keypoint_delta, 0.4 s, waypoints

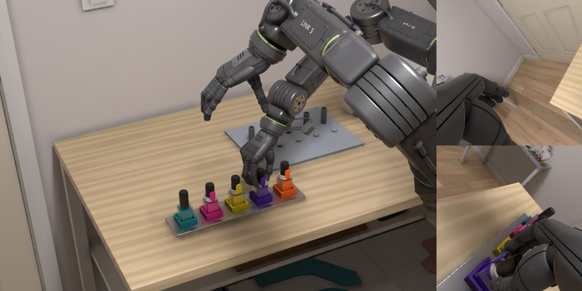R 58 927 1415, 0 100 0, -79 0 -62, 22, tips 14 19 105, 20 53 105, 5 54 105, -9 35 48, -18 34 44. L 8 581 1113, 0 100 0, 100 0 2, 81, tips 13 10 103, 18 -89 104, 3 -90 105, -11 -90 102, -24 -88 86. Base. Camera 993, -2 51 86, 100 4 0

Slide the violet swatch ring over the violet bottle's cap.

R500496501504501501497500496t500497500i500502500m500503500r500500500l500500500 L500500500500500500500500502
